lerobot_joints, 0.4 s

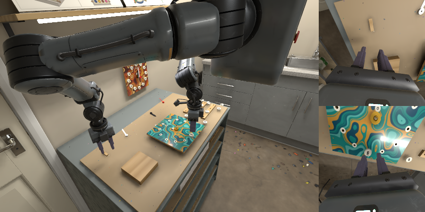R joints 69 4 -119 116 -72 -31 -2, 197 -15 96, 0 0 -100, 40 -92 0, 29. L joints 84 50 -120 93 -55 -6 -69, 451 338 104, 0 0 -100, -36 -93 0, 36. Torso joints 765. Base. Camera -86 584 633, 55 -66 -52, -79 -61 -7
{"right_j1.pos": 69.2, "right_j2.pos": 4.0, "right_j3.pos": -118.5, "right_j4.pos": 115.6, "right_j5.pos": -71.6, "right_j6.pos": -31.3, "right_j7.pos": -1.8, "right_grip.pos": 31, "left_j1.pos": 83.6, "left_j2.pos": 50.1, "left_j3.pos": -120.5, "left_j4.pos": 92.9, "left_j5.pos": -54.8, "left_j6.pos": -5.7, "left_j7.pos": -68.9, "left_grip.pos": 39, "t1.pos": 765.2, "forward.pos": 0.0, "left.pos": 0.0, "turn_left.pos": 0.0}

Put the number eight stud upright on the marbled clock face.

{"right_j1.pos": 71.4, "right_j2.pos": 21.7, "right_j3.pos": -125.9, "right_j4.pos": 125.6, "right_j5.pos": -63.2, "right_j6.pos": -38.2, "right_j7.pos": -13.2, "right_grip.pos": 38, "left_j1.pos": 83.5, "left_j2.pos": 50.0, "left_j3.pos": -120.5, "left_j4.pos": 92.8, "left_j5.pos": -54.7, "left_j6.pos": -5.7, "left_j7.pos": -68.9, "left_grip.pos": 39, "t1.pos": 765.6, "forward.pos": 0.0, "left.pos": 0.0, "turn_left.pos": 0.0}
